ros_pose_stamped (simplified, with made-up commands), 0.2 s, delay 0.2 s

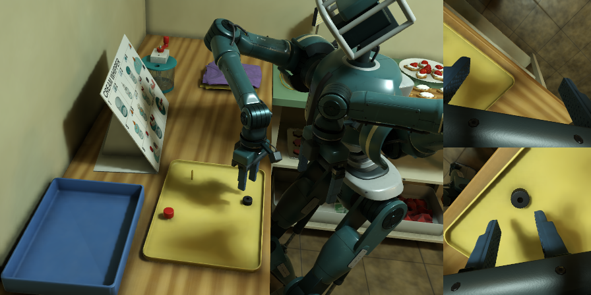R 366 48 931, 1 0 -100, 86 51 0, 43. L 317 270 1090, 0 0 -100, 0 100 0, 110. Base. Camera 888 940 1758, -36 -74 -57, -92 39 7
right_pose: {position: {x: 0.3665, y: 0.0477, z: 0.9311}, orientation: {x: 0.497, y: 0.868, z: 0.001, w: 0.003}}
right_gripper: {position: 0.0430}
left_pose: {position: {x: 0.3174, y: 0.2703, z: 1.0897}, orientation: {x: 0.000, y: 1.000, z: 0.000, w: 0.000}}
left_gripper: {position: 0.1100}
base: {forward: 0.0000, left: 0.0000, turn_left: 0.000}

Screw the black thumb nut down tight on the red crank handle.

right_pose: {position: {x: 0.3653, y: 0.0624, z: 0.9252}, orientation: {x: 0.483, y: 0.875, z: 0.004, w: 0.001}}
left_pose: {position: {x: 0.3171, y: 0.2699, z: 1.0895}, orientation: {x: 0.000, y: 1.000, z: 0.000, w: 0.000}}
base: {forward: -0.0002, left: 0.0000, turn_left: 0.000}
